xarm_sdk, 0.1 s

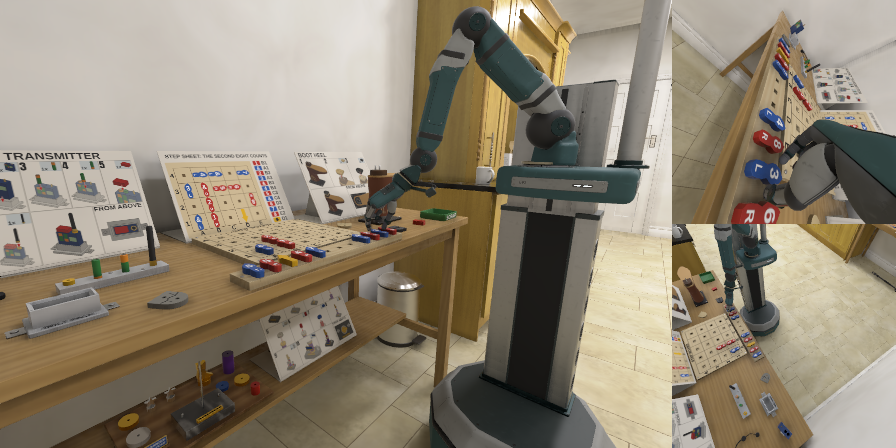R 342 -366 28, -16 -30 -94, 89 -47 0, 20, tips 15 22 125, 15 71 125, 7 43 74. Base. Camera 1166 223 250, -72 -66 -21, -68 74 1
arm.set_servo_cartesian([341.8, -365.6, 28.2, 179.9, 19.7, 62.2])
arm.set_gripper_position(179)
arm.move_thumb(14.6, 21.9, 124.6)
arm.move_index(15.4, 71.1, 125.1)
arm.move_middle(6.6, 43.3, 74.0)
base.move(0.0, 0.0, 0.0)

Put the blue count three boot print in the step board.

arm.set_servo_cartesian([342.2, -366.6, 18.1, 179.8, 19.8, 62.2])
arm.set_gripper_position(133)
arm.move_thumb(15.6, 28.0, 124.6)
arm.move_index(15.4, 67.1, 126.1)
arm.move_middle(6.6, 43.5, 73.6)
